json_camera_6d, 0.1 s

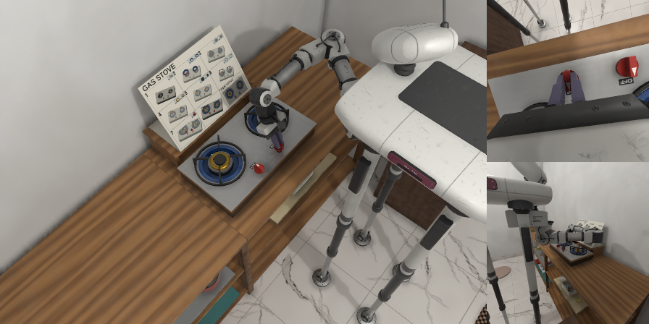R 138 -71 1614, 34 71 62, -66 65 -38, 12. Base. Camera 2263, -6 -53 -85
{"arm": {"position": [0.138, -0.071, 1.614], "rotation": [0.665, 0.280, -0.693, -0.664, 0.647, -0.376], "gripper": 0.012}, "base": [0.000, 0.000, 0.000]}

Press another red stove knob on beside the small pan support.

{"arm": {"position": [0.139, -0.068, 1.618], "rotation": [0.665, 0.280, -0.693, -0.663, 0.648, -0.375], "gripper": 0.000}, "base": [0.000, 0.000, 0.000]}
